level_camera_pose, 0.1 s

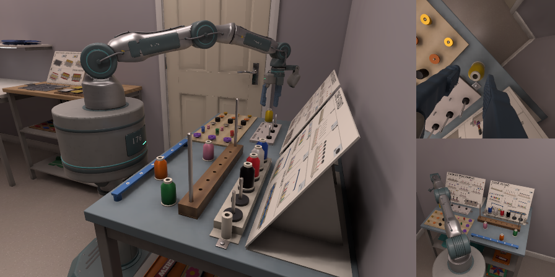R 327 306 1241, 0 100 0, 99 0 13, 48. Base. Camera 395, 0 37 93, 100 -1 0
R582576560500600500599500513048 B500500500

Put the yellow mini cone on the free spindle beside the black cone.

R582576559
